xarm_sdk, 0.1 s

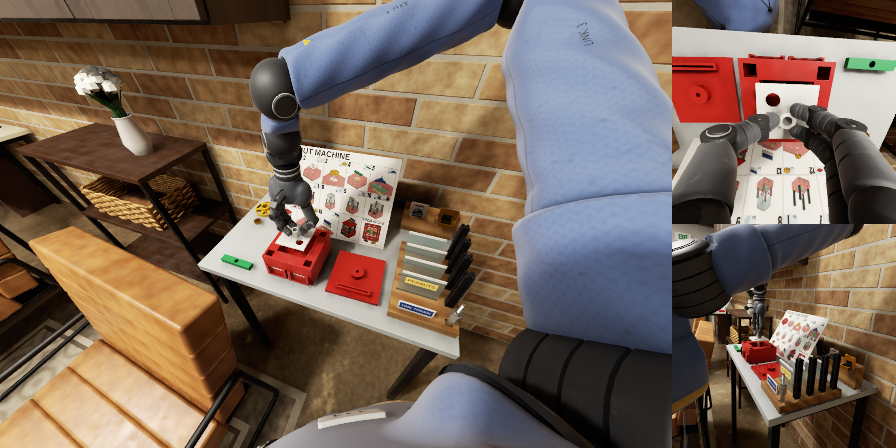R 600 -68 124, 2 1 -100, 63 78 2, 11, tips 0 -17 176, 15 17 177, -15 18 178. Base. Head -19 43. Camera 134 -31 574, 68 -23 -69, -32 -95 0
arm.set_servo_cartesian([599.9, -67.5, 123.6, 178.6, 0.6, 141.2])
arm.set_gripper_position(63)
arm.move_thumb(0.0, -16.5, 175.7)
arm.move_index(15.2, 16.7, 177.3)
arm.move_middle(-15.2, 17.8, 177.7)
base.move(0.0, 0.0, 0.0)
head.move(-18.7, 43.5)

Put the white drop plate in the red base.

arm.set_servo_cartesian([600.3, -67.3, 121.4, 178.6, 0.6, 141.2])
arm.set_gripper_position(0)
arm.move_thumb(0.0, -4.3, 170.7)
arm.move_index(15.2, 7.7, 174.0)
arm.move_middle(-15.2, 7.5, 174.2)
base.move(0.1, 0.0, 0.0)
